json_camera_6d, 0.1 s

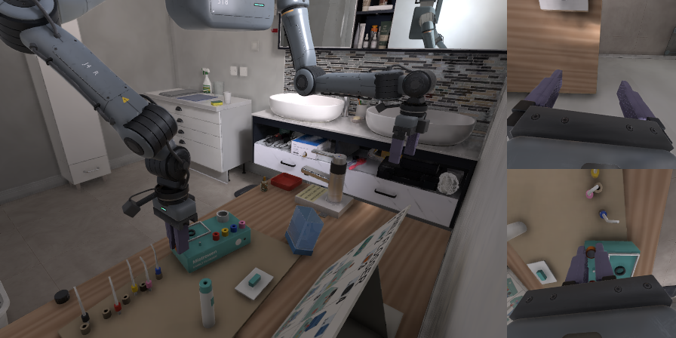R -172 174 651, 0 92 40, -76 -26 59, 17. L 450 -43 851, 0 91 41, 76 -26 60, 94. Base. Camera 1320, 0 -91 -41
{"right": {"position": [-0.172, 0.174, 0.651], "rotation": [-0.644, 0.306, -0.701, -0.765, -0.262, 0.588], "gripper": 0.017}, "left": {"position": [0.450, -0.043, 0.851], "rotation": [-0.654, -0.312, 0.689, 0.756, -0.264, 0.598], "gripper": 0.094}, "base": [0.000, 0.000, 0.000]}

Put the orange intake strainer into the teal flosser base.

{"right": {"position": [-0.168, 0.146, 0.693], "rotation": [-0.643, 0.311, -0.700, -0.766, -0.264, 0.587], "gripper": 0.012}, "left": {"position": [0.450, -0.043, 0.851], "rotation": [-0.654, -0.311, 0.689, 0.756, -0.265, 0.598], "gripper": 0.094}, "base": [0.000, 0.000, 0.000]}
